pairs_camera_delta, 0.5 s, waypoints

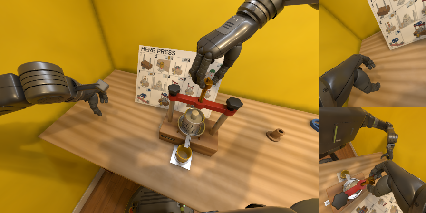R 127 -67 299, 1 66 75, -97 18 -15, 21, tips 16 28 124, 24 65 125, 6 63 125, -10 43 56, -22 42 51. L -235 0 454, -1 65 76, 8 76 -65, 52, tips 15 -13 125, 24 -80 126, 7 -80 125, -10 -40 66, -22 -40 60. Base. Head -5 45. Camera 488, 1 -65 -76

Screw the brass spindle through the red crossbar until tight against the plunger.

R: position x=-1 y=+25 z=+30 grip=-15 thumb thumb_x=+0 thumb_y=+13 thumb_z=-4 index index_x=-1 index_y=-6 index_z=-2 middle middle_x=+0 middle_y=-6 middle_z=-3 ring ring_x=+0 ring_y=+0 ring_z=+0 little little_x=+1 little_y=-1 little_z=+1 | L: position x=+0 y=+0 z=+0 rotation rx=+0.0 ry=+0.0 rz=+0.0 thumb thumb_x=+0 thumb_y=+0 thumb_z=+0 index index_x=+0 index_y=+0 index_z=+0 middle middle_x=+0 middle_y=+0 middle_z=+0 ring ring_x=+0 ring_y=+0 ring_z=+0 little little_x=+0 little_y=+0 little_z=-1 | base forward=+0 left=+0 turn_left=+0.0 | head pan=-0.1 tilt=+0.0
